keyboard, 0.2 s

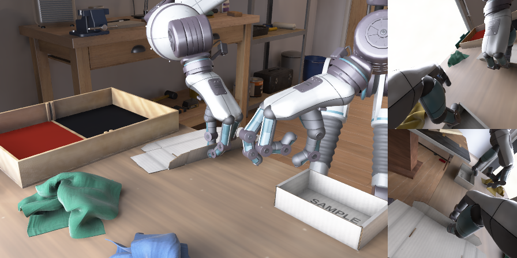R 51 370 801, -12 98 13, 57 18 -80, 0, tips 22 46 154, 30 66 155, 6 66 155. L 147 308 602, -13 99 -3, 97 14 21, 36, tips 23 -19 141, 23 -97 142, 8 -54 93. Camera 401, 0 38 93, 100 0 0

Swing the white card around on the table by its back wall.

R> thumb 1 8 -3 index 0 -4 -2 middle 0 0 -1 L> x1
